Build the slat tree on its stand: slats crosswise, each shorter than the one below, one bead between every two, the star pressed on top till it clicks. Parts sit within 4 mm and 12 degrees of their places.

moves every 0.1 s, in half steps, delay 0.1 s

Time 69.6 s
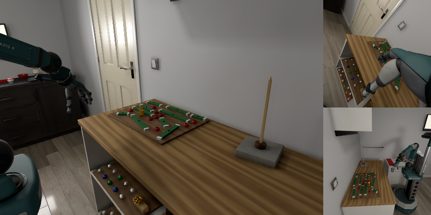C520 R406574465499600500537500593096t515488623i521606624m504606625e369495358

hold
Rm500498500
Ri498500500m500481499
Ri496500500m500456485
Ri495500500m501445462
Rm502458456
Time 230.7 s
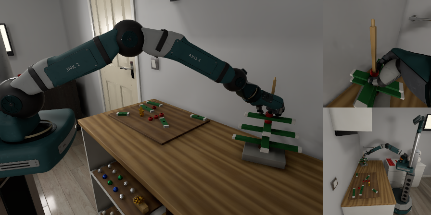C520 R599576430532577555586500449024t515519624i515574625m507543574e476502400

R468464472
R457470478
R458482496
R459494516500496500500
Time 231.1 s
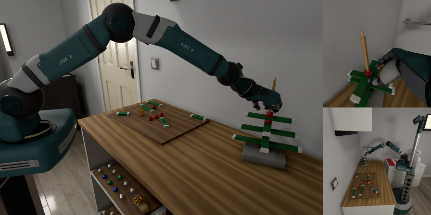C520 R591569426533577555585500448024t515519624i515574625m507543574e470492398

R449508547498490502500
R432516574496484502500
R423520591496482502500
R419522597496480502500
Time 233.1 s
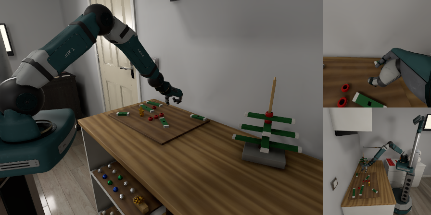C520 R508595524487585551597500525024t515519624i515574625m507543574e446491439

R420526603496476498500
R420526603498478498500
R420526603498478498500
R422526603496478498500
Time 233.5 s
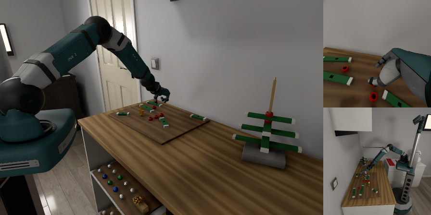C520 R491600546480587545591500541024t515519624i515574625m507543574e441500450

R422526601498480498500
R425524594498482498500
R440518576498486498500
R459512552500490500500
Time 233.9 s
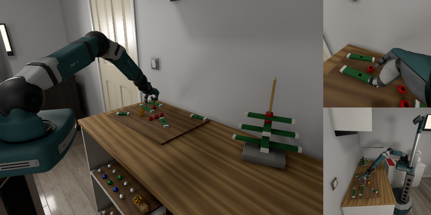C520 R476606565475588539584500554024t515519624i515574625m507543574e435512459

R479506525
R494502506500498500500
R498498500
hold
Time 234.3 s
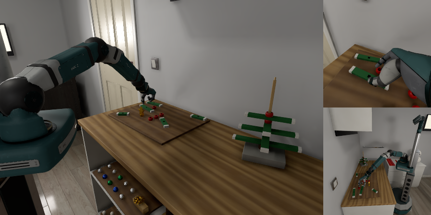C520 R473606568474588539583500556024t515519624i515574625m507543574e434515461

hold
hold
R498512504
R495526510
R493536512500498500500
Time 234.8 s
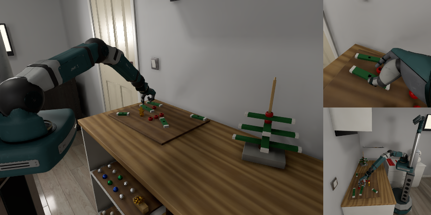C520 R473609569474588539583501556024t515519624i515574625m507543574e434518462

R493538510
R496536506
R500528502502500500500
R500516500
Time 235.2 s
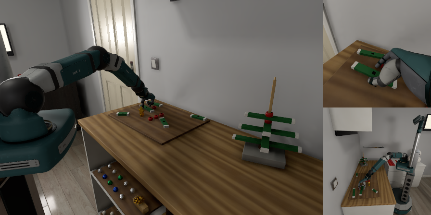C520 R472617571473588539583500556024t515519624i515574625m507543574e434524463

R500506500t500506500i500494500
R500502500t500512500i500488500
Rt500512500i501488500
Rt500503499i500497499
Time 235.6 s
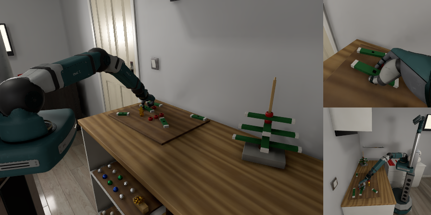C520 R472618571473588539583500556012t515527625i515565626m507543574e434525463

Rt500507498i501493498m500500499
Rt501511497i502490497m500500497
Rt500506499i501494499
R502498500t501506499m500500497
R502484500t500506499m500500497
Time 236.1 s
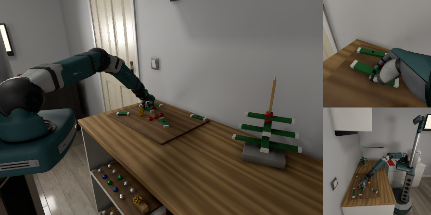C520 R472618571473588539583500556011t515528624i516565625m507543571e434525463

R502470496m500500497
R511466485500502500500
R524474473500504500500m500500497
R543480451500508500500
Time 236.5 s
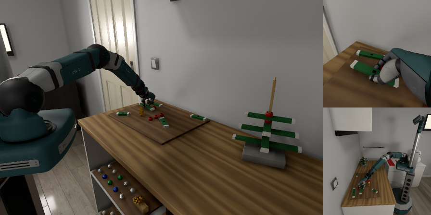C520 R474612569474588539583500555011t515528624i515565625m507543568e435519462

R558482433500512500500
R571484418500516500500t501506498m500501498
R577488411500516500500t501508498i501492498
R581494411498518500500t501509497i501490497m500501498
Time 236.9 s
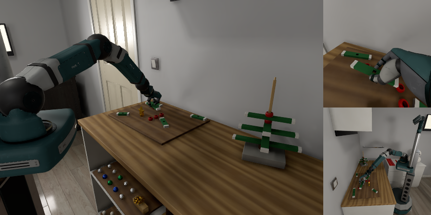C520 R487609554478588542588499547011t515528624i515565625m507544565e441508455

R579496413498518500500t501511498i501489497m500501498
R568504424500516500500t502512497i502488496
R554512437500512500500t502514496i502486496
R540526456498508500500t501512497i502488497
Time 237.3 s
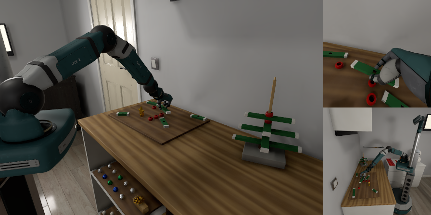C520 R502609538483588545593500536011t516529624i515564625m507545563e447504448

R528536470498506500500t501507498i501493498
R515540483500504500500t500505499i501494499
R506534494502502500500
R502520496508508502500m500500501
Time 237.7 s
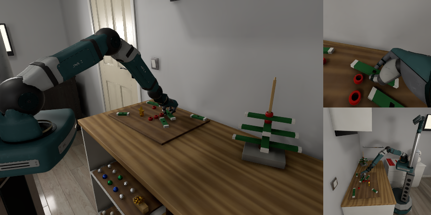C520 R507616532485588545595500533012t516528624i515565625m507545563e450509449

R500508496518516505500i501494498
R498504494531524508500
R498506492541528508500t501507498i501493498
R500506492538522506500
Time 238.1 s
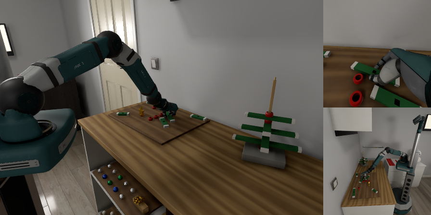C520 R507618532488579561598500520012t515528624i515565625m507545564e451511449

R500502496528516504500t501509498i501492498m500500499
R500486498516508503500t501507498i501493498
R502468498t501506499i501494499
R513454485500502500500
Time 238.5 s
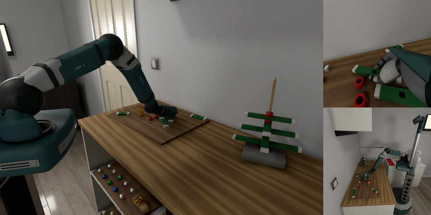C520 R507616532492566574599500510011t516528624i515565625m507545563e451510448

R526448470498506500500t500506499m500500501
R541440452498508500500
R555432439496512498500
R564428428496514498500
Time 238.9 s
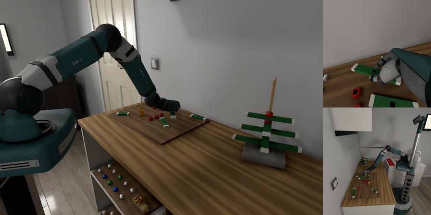C520 R514604524496567574600500505012t516528624i516565625m507545563e452499441

R566428426496514500500t501508498i501492498
R568428424496514500500t501509498i501491497m500500499
R570426422494514500500t501511497i501489497
R570428422494514500500t501509498i501491498
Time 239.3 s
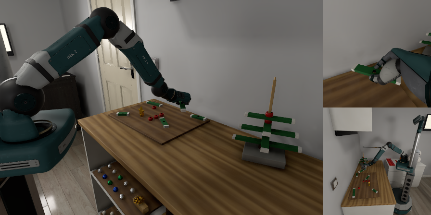C520 R528589509504569572600500495011t516528624i516564625m507545563e453488430

R570428422496514500500t501511497i501490497
R572428422496516500500t501509498i501491498
R572430420496516500500t501506499i501494499
R572432420496514500500
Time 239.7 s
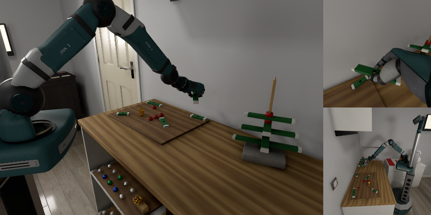C520 R544573492512571569599500484011t516528624i515565625m507545563e452481420

R574432420494514500500i501494498
R573432418494514500500m500500501
R573434418496514500500
R573434418496514500500
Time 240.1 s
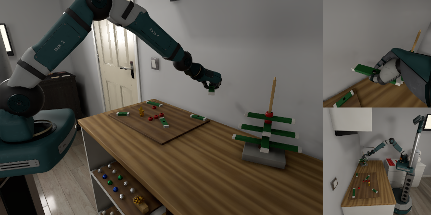C520 R559559475518574565596499474012t516528624i515565625m507545563e453478412

R573436418496514502500
R575438416496514502500
R575442414496514500500
R577444411496514500500
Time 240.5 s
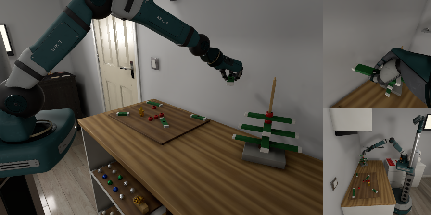C520 R575546458524576561593500464012t516528624i515565625m507545563e457479406

R579450411496512502500
R579458411496512502500
R575468414496512500500t500506499
R560484430496510500500t500507498i501493498
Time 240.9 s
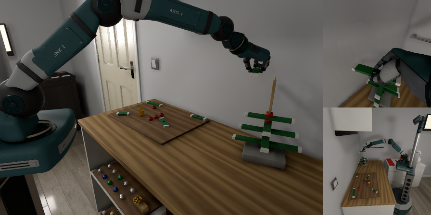C520 R592536440528578556589500455012t516528624i515565625m507545563e466487401

R541496452
R521502475i501494499
R507500490500502498500t500506499
hold
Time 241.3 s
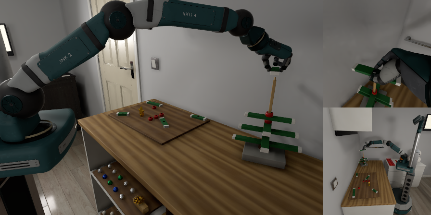C520 R599535432529579553588500452012t516528624i515565625m507545563e470492399

R500500498
R500502498
R498514498502502496500
R498528498506504494500
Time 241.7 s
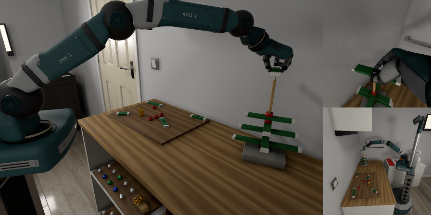C520 R600535431530579554588499452012t516528624i516565625m507545563e470492399

R498530500
R500528500
R500524500
R500524500
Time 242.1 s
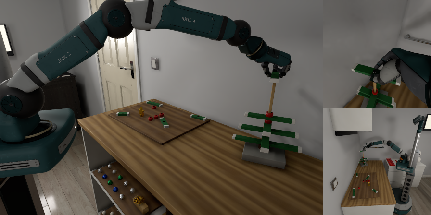C520 R599541431533577555587498450012t516528624i516565625m507545563e470491399

R500532500
R500548500
R500570500
R500590500
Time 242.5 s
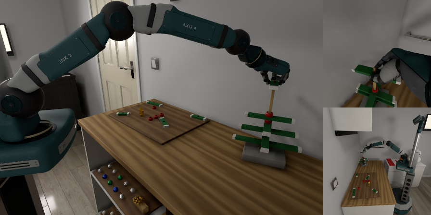C520 R600550431533577555587498450012t516528624i516565625m507545563e471494399

R500598500
R500590500t501507498i501493498
R498566500t501506498
R498542498t500504499i500495499
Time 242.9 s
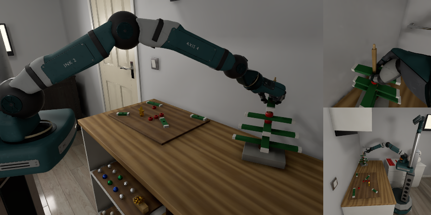C520 R599569431533577555587498450011t516529624i516565625m507545563e475501400

R500520498t500501500i500498500
Rt500499500i500501500
R500500500t500497500i500503500
Rt500495500i500505500
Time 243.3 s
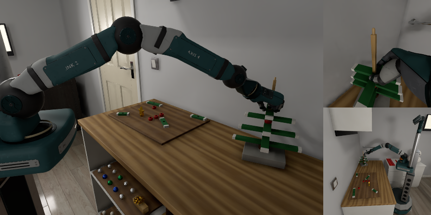C520 R599573431533577555587498450013t515527624i515566626m507545564e475502400

Rt500492500i500508500m500499505
Rt500494500i500506500m500498507
Ri500503500m499498508
Rm499500506
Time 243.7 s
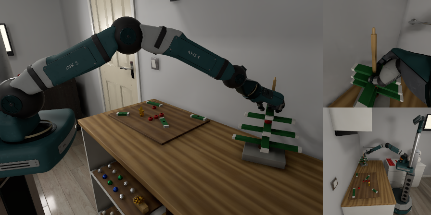C520 R599573431533577555587498450023t515520624i515574626m507543569e475502400

hold
hold
Rm500500501
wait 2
R493486488500502500500
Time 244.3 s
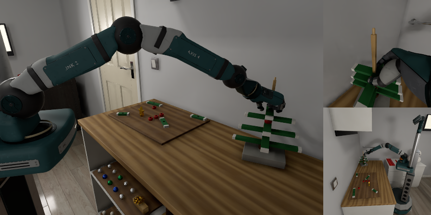C520 R599573431533577555587498450024t515519624i515574626m506543574e475502400

R483472475
R468464472500504498500
R459468478
R462480494500500500500
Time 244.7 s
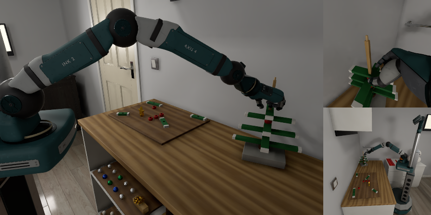C520 R595567427535576555586497449024t515519624i515574626m506543574e470492398

R465494512500498502500
R454508543500492502500
R440518570500488502500
R431522586500484500500
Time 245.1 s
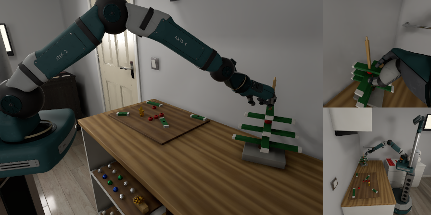C520 R585567432533576556588498452024t515519624i515574626m506543574e465486400

R427526594500482500500
R426528598500482502500
R426528602500482502500
R428528602500482502500
